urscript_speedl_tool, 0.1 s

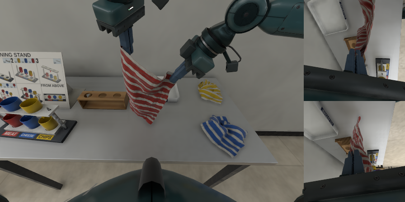R 72 199 324, -51 83 22, -13 18 -98, 2. L -69 116 343, -5 95 32, -51 25 -82, 2. Base. Head 0 43. Camera 478, 0 68 73, 100 0 0

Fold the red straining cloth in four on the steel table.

speedl(in_tool([0.018, -0.014, -0.015, -0.07, 0.41, -0.11]), a=5) # right
rq_move(254) # right
speedl(in_tool([-0.005, 0.028, 0.049, -0.10, 0.04, -0.66]), a=5) # left
rq_move(255) # left
set_base([0.000, 0.000, 0.00])
set_head([0.00, 0.00])
